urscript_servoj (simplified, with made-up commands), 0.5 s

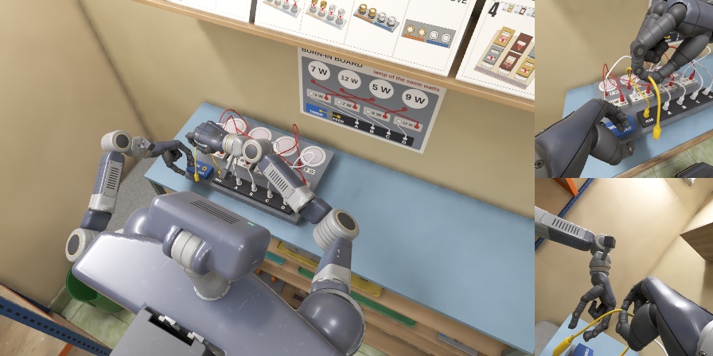R joints -23 68 -56 56 97 -33 -44, 421 381 223, -1 67 -74, 0 74 67, 0, tips 18 39 106, 19 51 108, 7 45 63, -10 43 56, -22 42 51. L joints 100 63 -70 91 97 -83 -5, 385 422 128, -8 -51 -86, -100 3 8, 24, tips 15 -27 124, 24 -67 125, 7 -66 126, -10 -40 66, -22 -40 59. Torso joints 525. Base. Camera -108 -265 1202, 44 33 -83, 48 -87 -9
right: servoj([-0.4031, 1.1930, -0.9759, 0.9718, 1.6859, -0.5711, -0.7690])
right: rq_move(255)
right: set_thumb([0.018, 0.039, 0.106])
right: set_index([0.019, 0.051, 0.108])
right: set_middle([0.007, 0.045, 0.063])
right: set_ring([-0.010, 0.043, 0.056])
right: set_little([-0.022, 0.042, 0.051])
left: servoj([1.7508, 1.1034, -1.2142, 1.5899, 1.6978, -1.4533, -0.0903])
left: rq_move(190)
left: set_thumb([0.015, -0.027, 0.124])
left: set_index([0.024, -0.067, 0.125])
left: set_middle([0.007, -0.066, 0.126])
left: set_ring([-0.010, -0.040, 0.066])
left: set_little([-0.022, -0.040, 0.059])
set_torso([0.525])
set_base([0.000, 0.000, 0.0000])

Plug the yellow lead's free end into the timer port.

right: rq_move(254)
right: set_thumb([0.019, 0.046, 0.102])
right: set_index([0.021, 0.044, 0.104])
right: set_ring([-0.011, 0.043, 0.055])
right: set_little([-0.021, 0.041, 0.051])
left: servoj([1.7430, 1.1422, -1.2278, 1.6858, 1.6974, -1.5116, 0.0653])
left: rq_move(191)
left: set_thumb([0.015, -0.026, 0.124])
left: set_index([0.024, -0.067, 0.126])
left: set_ring([-0.010, -0.040, 0.065])
